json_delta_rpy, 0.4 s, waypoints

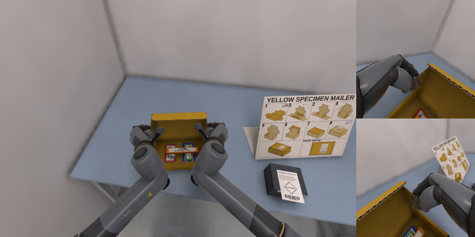R 542 -117 962, 67 35 -66, 47 -88 1, 0, tips 19 40 123, 24 57 126, 6 53 123, -13 54 120. L 529 110 963, 68 -34 -65, -45 -89 0, 0, tips 19 -42 123, 24 -58 125, 6 -55 122, -13 -55 120. Base. Head 0 50. Camera 125 0 1519, 64 0 -77, 0 -100 0

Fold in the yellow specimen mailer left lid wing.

{"right": {"position": {"x": 0.9, "y": 9.1, "z": -0.9}, "rotation": {"roll": 0.3, "pitch": 0.0, "yaw": 0.5}, "grip": 0.01, "thumb": {"thumb_x": -0.3, "thumb_y": 21.8, "thumb_z": -10.0}, "index": {"index_x": -2.2, "index_y": -21.3, "index_z": -8.9}, "middle": {"middle_x": 0.0, "middle_y": -3.4, "middle_z": -1.6}, "ring": {"ring_x": 0.0, "ring_y": -1.4, "ring_z": -0.8}}, "left": {"position": {"x": 1.9, "y": -12.5, "z": -2.1}, "rotation": {"roll": -0.8, "pitch": -0.6, "yaw": 1.6}, "thumb": {"thumb_x": 0.8, "thumb_y": -22.0, "thumb_z": -10.1}, "index": {"index_x": -1.2, "index_y": 19.2, "index_z": -7.6}, "middle": {"middle_x": 0.0, "middle_y": 0.4, "middle_z": 0.0}, "ring": {"ring_x": -0.1, "ring_y": 0.4, "ring_z": 0.0}}}
